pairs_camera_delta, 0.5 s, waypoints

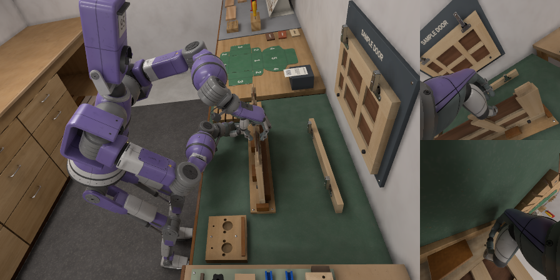R 184 -39 1289, 99 -1 -11, 11 -16 98, 3, tips 17 34 106, 19 58 108, 6 45 62, -10 43 56. L 154 -12 934, 23 72 66, -97 16 17, 22, tips 15 -28 124, 24 -65 125, 7 -65 125, -10 -40 66. Base. Camera 908, -19 -72 -67

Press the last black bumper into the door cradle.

R: position x=+7 y=-1 z=-2 rotation rx=+0.3 ry=+0.1 rz=-0.3 grip=-3 thumb thumb_x=+0 thumb_y=+5 thumb_z=-3 index index_x=+1 index_y=-6 index_z=-3 middle middle_x=+0 middle_y=-1 middle_z=+1 ring ring_x=+0 ring_y=+0 ring_z=+0 | L: position x=+0 y=+0 z=+0 grip=-1 thumb thumb_x=+0 thumb_y=+1 thumb_z=+0 index index_x=+0 index_y=+1 index_z=+0 middle middle_x=+0 middle_y=+0 middle_z=+0 ring ring_x=+0 ring_y=+0 ring_z=+0 | base forward=+0 left=+0 turn_left=+0.0
